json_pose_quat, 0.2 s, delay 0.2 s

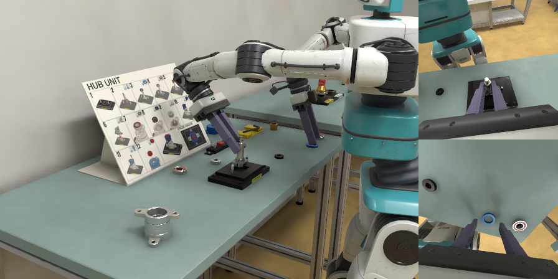R 216 -255 30, -35 5 -93, -13 -99 0, 64. L 415 76 87, -65 20 -73, 30 96 0, 19. Base. Camera 182 1353 531, 23 -92 -31, -97 -25 2
{"right": {"position": [0.216, -0.255, 0.030], "rotation": [0.013, -0.981, 0.064, 0.181], "gripper": 0.064}, "left": {"position": [0.415, 0.076, 0.087], "rotation": [0.364, -0.139, -0.919, -0.054], "gripper": 0.019}, "base": [0.000, 0.000, 0.000]}

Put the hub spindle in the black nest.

{"left": {"position": [0.415, 0.076, 0.065], "rotation": [0.364, -0.139, -0.919, -0.055], "gripper": 0.000}}
